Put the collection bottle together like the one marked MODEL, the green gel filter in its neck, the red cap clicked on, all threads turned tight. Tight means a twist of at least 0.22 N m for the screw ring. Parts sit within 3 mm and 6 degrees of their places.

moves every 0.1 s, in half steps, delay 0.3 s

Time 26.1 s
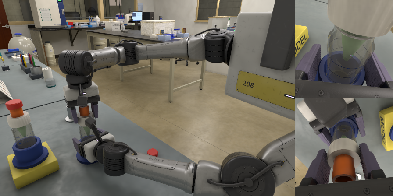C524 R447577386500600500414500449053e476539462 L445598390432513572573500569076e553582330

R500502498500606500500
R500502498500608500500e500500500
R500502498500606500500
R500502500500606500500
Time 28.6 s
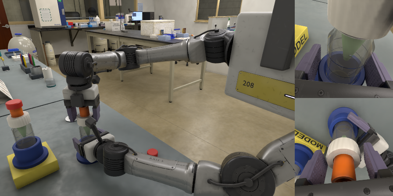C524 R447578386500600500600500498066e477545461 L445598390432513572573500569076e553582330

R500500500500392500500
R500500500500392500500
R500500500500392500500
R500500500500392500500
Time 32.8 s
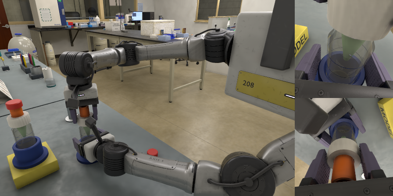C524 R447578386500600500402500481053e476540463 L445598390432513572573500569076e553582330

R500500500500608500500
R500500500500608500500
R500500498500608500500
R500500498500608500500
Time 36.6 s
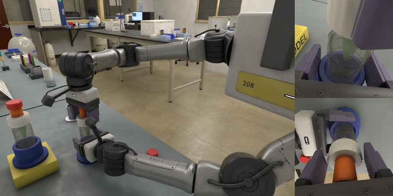C524 R448578386500600500410500544066e476541462 L445598390432513572573500569076e553582330

R500500500500392500500e498488500
R500500500500392500500
R500498500500392500500
R500500500500390500500
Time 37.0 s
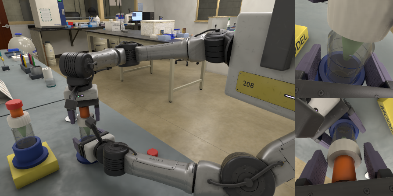C524 R448578386500600500406500467066e476541462 L445598390432513572573500569076e553582330

R500500500500390500500
R500500502500390500500
R500500502500392500500
R498500500500392500500
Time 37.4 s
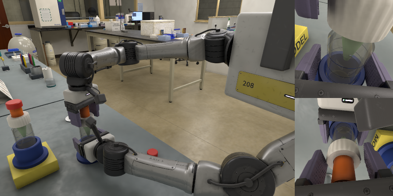C524 R448578386500600500457500410066e476539463 L445598390432513572573500569076e553582330

R498500500500390500500
R500500500500394500482
R500500500500412500500
R500500500500434500500
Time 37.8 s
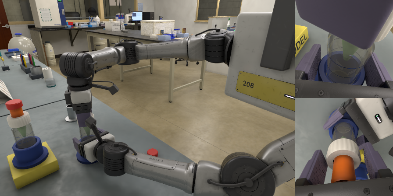C524 R447578386500600500535500406066e476538463 L445598390432513572573500569076e553582330

R500500500502462500500
R500500500
R500500500500498500500
R500500500500500500494
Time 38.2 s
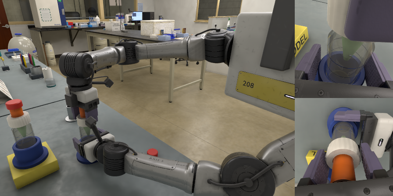C524 R447578386500600500584500446054e476538463 L445598390432513572573500569076e553582330

hold
hold
R500500500500544500500e498494498
R500500500500586500500
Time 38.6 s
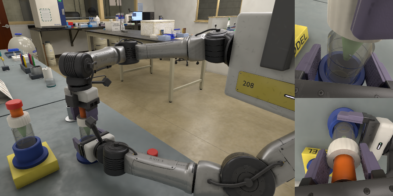C524 R447578386500600500587500452053e476538463 L445598390432513572573500569076e553582330

R500500500500604500500
R500500498500604500500
R500500498502606500500
R500500498500606500500
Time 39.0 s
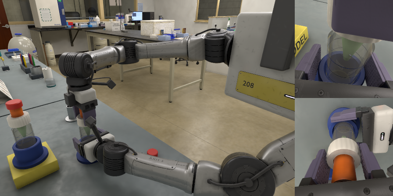C524 R447578386500600500562500422053e476538463 L445598390432513572573500569076e553582330

R502500500500606500500
R502500500500606500500
R500500498500604500500
R500500498500604500500
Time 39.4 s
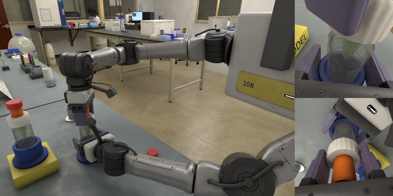C524 R447578386500600500490500401053e476539463 L445598390432513572573500569076e553582330

R500500498500606500500e498496498
R500500498500606500500
R500500498500606500500
R502500498500604500500
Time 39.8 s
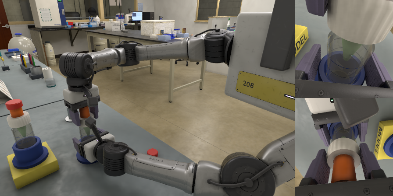C524 R447579386500600500424500436053e476540463 L445598390432513572573500569076e553582330

R500500498500606500500
R500500498500606500500
R500500498500606500500
R500500498498604500500
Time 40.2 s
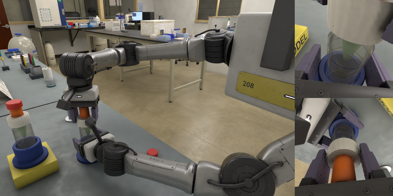C524 R447579387499600500400499507053e476540463 L445598390432513572573499569076e553582330

R500500498498604500500
R500500498500606500500
R500500498500606500500
R498500498498606500500e500500500
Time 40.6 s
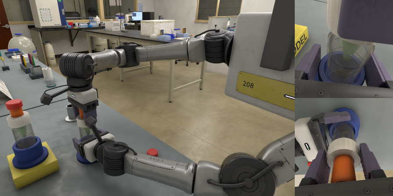C524 R447579387500600500433500574053e476542462 L445598390432513572573500569076e553582330

R498500498498606500500
R498500498498602500500
R500500498500586500500
R500500498500566500500
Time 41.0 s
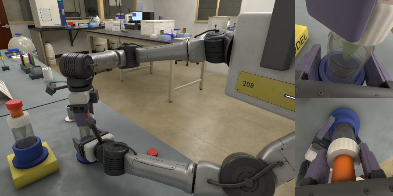C524 R447579387500600500504500600053e477542462 L445598390432513572573500569076e553582330

R500502498500540500500
hold
R500500500500506500500
hold
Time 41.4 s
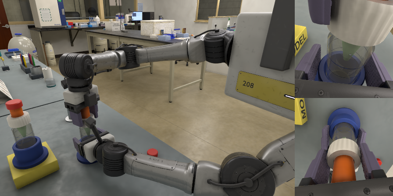C524 R447579386500600500555500583054e477543462 L445598390433513573574499568076e553582330

hold
R498500500500502500513
hold
hold
hold
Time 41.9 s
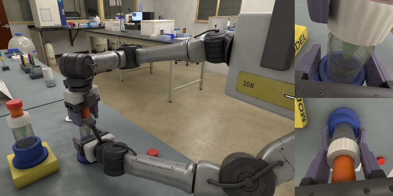C524 R448579386500600500558500581053e477543462 L445598390433513573573500568076e553582330

L498500500500500500500
hold
hold
hold
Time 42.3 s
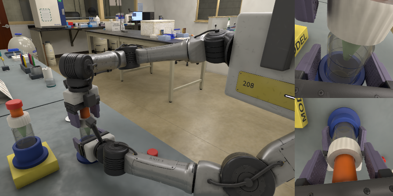C524 R447579386500600500559500581066e477544462 L445598390432513572573500569076e553582330

R507478495
R516452493502498502500
R532432490504494509500
R550428491508490514500e493458495
R568450496513486519500e495454503
R579484505516482523500e497454504
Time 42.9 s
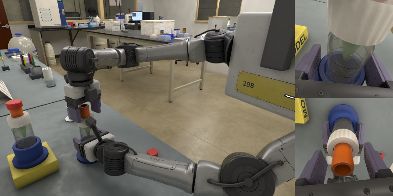C524 R450573385499600501558500581066e476542461 L445598390432513572573500569076e553582330

R582520507516480525500e499472504
R580542509514480525500e500484502
R576558508514480525500e496498487
R574566508513482527500e494506477 Le500498500
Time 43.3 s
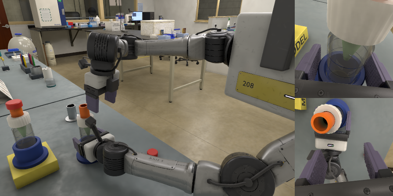C524 R465565385482598509549500587066e475533461 L445598390432513572573500569076e553582330

R570572505511482527500e490514468
R569572503509482526500e489514449
R565576502509482526500e487524437
R561574499507482526500e488524422
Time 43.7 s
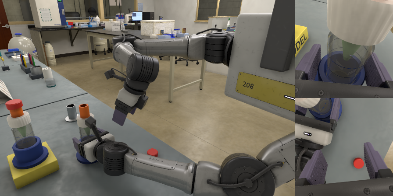C524 R481577387462591515536500593066e474532459 L445598390432513572573500569076e553583330

R551568497506484523500e490526423
R541552498504486521500e497530430
R527538499503490515500
R516524499502494509500
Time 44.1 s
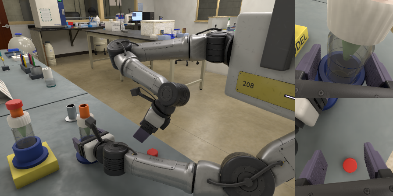C524 R494593387443581513523500597066e472537446 L445598390432513572573500569076e553582330

R506512499501496504500
hold
hold
hold
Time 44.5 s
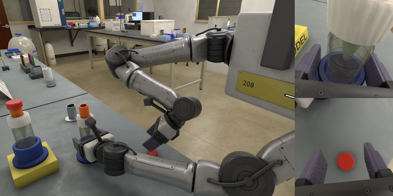C524 R499600387434575511517500599066e472542435 L445598390432513572573500569076e553582331

R499516496
R499534494502500500500
R499544496
R500542498500500500460
R500528500500500500460
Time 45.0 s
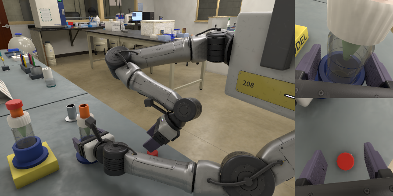C524 R499602387434574510516501599066e472544435 L445598390432513572573500569076e553582330

R500516500500500500460
R500506500500500500460
R500502500500500500460
R500498500500500500460
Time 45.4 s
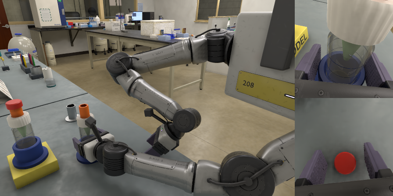C524 R499610386434574511516500599065e473549433 L445598390432513572573500569076e553582330

R498498500500500500462e499494496
Re499494496
R500500498
hold
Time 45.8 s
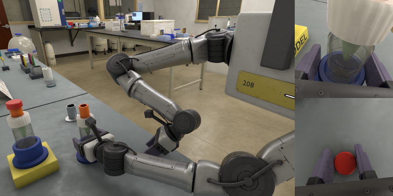C524 R499611386434574511516500599038e473549433 L445598390432513572573500569076e553582330

hold
hold
R494478499500498500500
R487454495500496500500
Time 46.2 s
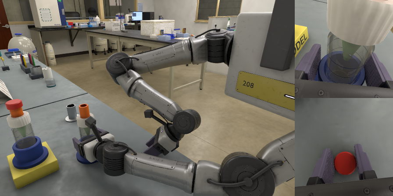C524 R499611386434574511516500599038e473548433 L445598390432513572573500569076e553582330

R473432491500494500500
R460420486500490500500e490430531
R452412485498488500500e492418541
R447414488500488500500e497422546
R445416490500488500500e505432552
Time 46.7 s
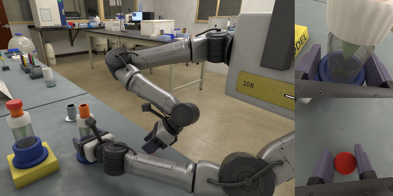C524 R496602385434574510514499599038e472542435 L445598390432513572573500569076e553582330

R443418491500488500500e508436556
R440420495500488500500e511442561
R438422496500486502500e515450562
R435424500500486502500e519458561
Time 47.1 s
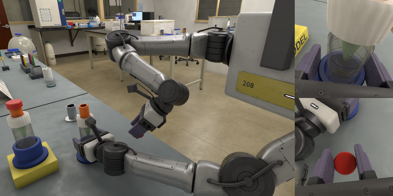C524 R486584382433575503505500600038e471526445 L445598390432513572573500569076e553582330

R434426504500486500500e522466559
R429430507500486500500e523472561
R427438511500484500500
R432466514500486502500
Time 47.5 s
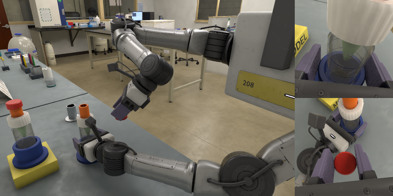C524 R472567381433574497495500600038e474515457 L445598390432513572573500569076e553582330

R443492514500488502500
R462516509500492500500
R481522505500496500500
R496518501
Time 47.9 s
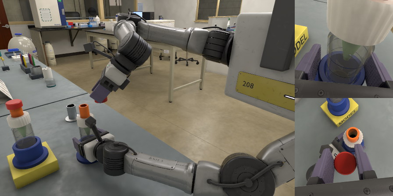C524 R458555383434575490484500599038e479512469 L445598390432513572573500569076e553582330

hold
hold
hold
R486498501
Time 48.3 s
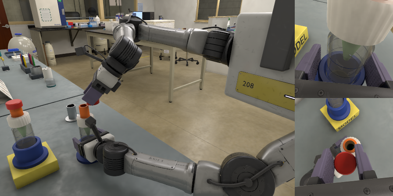C524 R452559385434574487480500598038e480514472 L445598390432513572573500569076e553582330

R473498503
R466500506
R468504506
R475506505
R483508503
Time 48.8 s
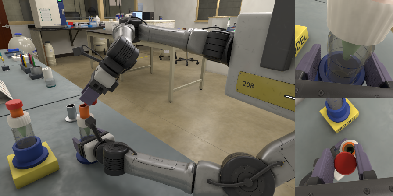C524 R450558385434574487480500598038e480515472 L445598390432513572573500569076e553582330

R492508500
R498508500
R500508500
R500508500e500496500
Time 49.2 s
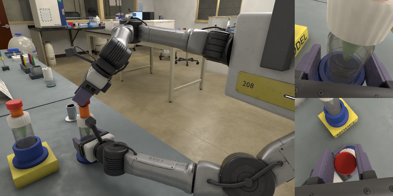C524 R444560386434574487480500598038e480516473 L445598390432513572573500569076e553582330

R498510500
R498510500
R500510500
hold
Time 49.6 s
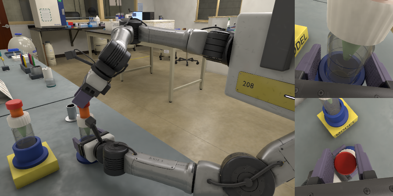C524 R444562386434574487480500598038e480516473 L445598390432513572573500569076e553582330

hold
hold
R500506500
R500514500
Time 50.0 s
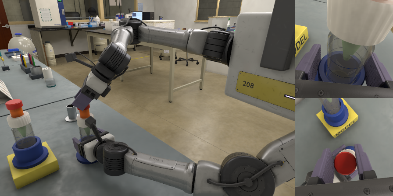C524 R444563386434574487480500598038e480516472 L445598390432513572573500569076e553582330

R498520500
R498522500
R498526500
R498530500
R496528499
